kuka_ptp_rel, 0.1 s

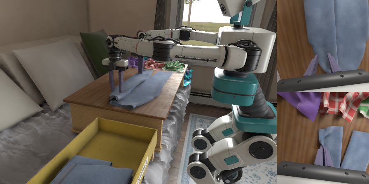R joints 94 22 -99 47 -83 87 -66, 625 -231 773, 0 -1 -100, -100 -2 0, 4. L joints 92 14 -92 41 93 -92 -63, 623 176 784, -3 0 -100, -100 2 3, 39. Torso joints 203. Base. Camera 193 1060 1184, 30 -87 -39, -94 -33 2

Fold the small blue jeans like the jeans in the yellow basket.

R: GRIP(3.0)
L: PTP_REL {A1 -0.20, A2 -0.20, A3 -0.09, A4 -0.14, A5 -0.27, A6 0.38, A7 0.00}
L: GRIP(34.2)
